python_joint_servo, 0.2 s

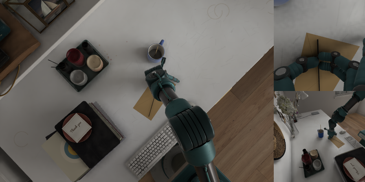R joints 18 45 106 8 34 129, 521 -208 5, -11 -9 -99, -87 -48 14, 0, tips 0 -11 129, 35 86 141, 12 6 131, -12 6 131, -35 86 141. Camera 500 -31 1341, 5 -5 -100, -70 -71 0
arm.servo_j([0.319, 0.781, 1.844, 0.139, 0.588, 2.243])
arm.gripper.move(0.000)
arm.move_thumb(0.000, -0.011, 0.129)
arm.move_index(0.035, 0.086, 0.141)
arm.move_middle(0.012, 0.006, 0.131)
arm.move_ring(-0.012, 0.006, 0.131)
arm.move_little(-0.035, 0.086, 0.141)

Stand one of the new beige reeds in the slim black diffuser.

arm.gripper.move(0.012)
arm.move_thumb(0.000, -0.018, 0.129)
arm.move_index(0.035, 0.098, 0.133)
arm.move_middle(0.012, 0.015, 0.131)
arm.move_ring(-0.012, 0.014, 0.131)
arm.move_little(-0.035, 0.098, 0.133)
